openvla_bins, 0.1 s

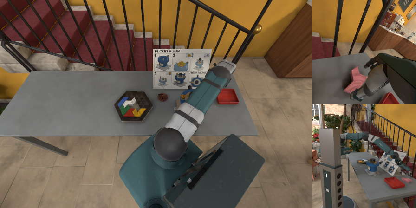R 515 -212 1075, -14 35 93, 84 -46 30, 55, tips 15 -1 125, 15 95 126, 6 44 74. Base. Head -41 57. Camera 853, 0 -54 -84

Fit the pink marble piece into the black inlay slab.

128 131 132 127 129 128 142 128 130 128 128 126 128 128 128 128 128 128 128 128 128
